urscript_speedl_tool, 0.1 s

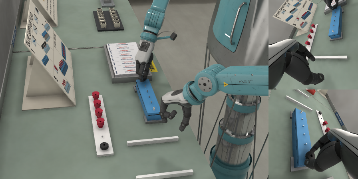R 58 742 1248, 0 100 0, -47 0 -88, 10, tips 15 30 124, 16 66 125, 6 45 62. L 135 673 870, 0 100 0, 79 0 -61, 26, tips 15 -18 124, 15 -76 125, 6 -44 74. Base. Camera 805, 2 54 84, 100 -3 0

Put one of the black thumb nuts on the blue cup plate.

speedl(in_tool([0.003, 0.000, 0.015, 0.00, 0.00, 0.00]), a=5) # right
rq_move(255) # right
set_thumb([0.000, 0.000, 0.000]) # right
set_index([0.000, 0.000, 0.000]) # right
set_middle([0.000, 0.000, 0.000]) # right
speedl(in_tool([0.000, 0.000, 0.000, 0.00, 0.00, 0.00]), a=5) # left
rq_move(186) # left
set_thumb([0.000, 0.000, 0.000]) # left
set_index([0.000, 0.000, 0.000]) # left
set_middle([0.000, 0.000, 0.000]) # left
set_base([0.000, 0.000, 0.00])
